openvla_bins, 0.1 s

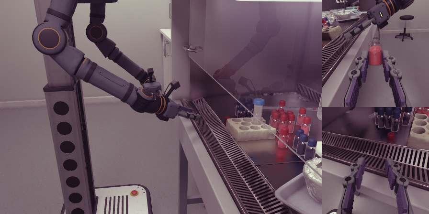R 116 26 1032, 79 21 58, 47 42 -78, 40. L -11 -26 1160, 23 46 -86, -97 15 -19, 25. Camera 1249, -2 -93 -37

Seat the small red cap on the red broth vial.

143 130 129 122 130 130 95 128 128 128 128 128 128 34
